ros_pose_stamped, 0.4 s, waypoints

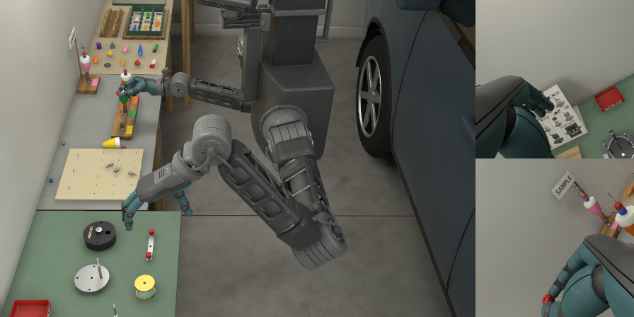R 496 -453 190, 89 41 -20, 40 -91 -8, 1, tips 16 36 124, 16 60 125, 7 44 65, -10 42 58. L 382 529 552, 0 0 -100, -100 0 0, 96, tips 15 12 123, 21 -106 124, 4 -106 125, -13 -107 122. Base. Camera 375 1339 1389, -14 -75 -65, -99 15 4
right_pose: {position: {x: 0.4955, y: -0.4529, z: 0.1895}, orientation: {x: -0.764, y: -0.133, z: -0.611, w: 0.160}}
right_gripper: {position: 0.0005}
right_thumb: {thumb_x: 0.0157, thumb_y: 0.0364, thumb_z: 0.1245}
right_index: {index_x: 0.0156, index_y: 0.0598, index_z: 0.1252}
right_middle: {middle_x: 0.0069, middle_y: 0.0440, middle_z: 0.0653}
right_ring: {ring_x: -0.0101, ring_y: 0.0419, ring_z: 0.0581}
left_pose: {position: {x: 0.3821, y: 0.5290, z: 0.5516}, orientation: {x: -0.707, y: 0.707, z: 0.000, w: 0.000}}
left_gripper: {position: 0.0960}
left_thumb: {thumb_x: 0.0150, thumb_y: 0.0120, thumb_z: 0.1231}
left_index: {index_x: 0.0211, index_y: -0.1056, index_z: 0.1242}
left_middle: {middle_x: 0.0040, middle_y: -0.1062, middle_z: 0.1253}
left_ring: {ring_x: -0.0126, ring_y: -0.1069, ring_z: 0.1215}
base: {forward: 0.0000, left: 0.0000, turn_left: 0.000}

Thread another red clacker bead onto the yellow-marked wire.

right_pose: {position: {x: 0.4956, y: -0.4529, z: 0.1324}, orientation: {x: -0.764, y: -0.133, z: -0.611, w: 0.160}}
right_gripper: {position: 0.0000}
right_thumb: {thumb_x: 0.0166, thumb_y: 0.0425, thumb_z: 0.1222}
right_index: {index_x: 0.0164, index_y: 0.0538, index_z: 0.1234}
right_middle: {middle_x: 0.0069, middle_y: 0.0444, middle_z: 0.0646}
right_ring: {ring_x: -0.0101, ring_y: 0.0417, ring_z: 0.0574}
left_pose: {position: {x: 0.3819, y: 0.5289, z: 0.5514}, orientation: {x: -0.707, y: 0.707, z: 0.000, w: 0.000}}
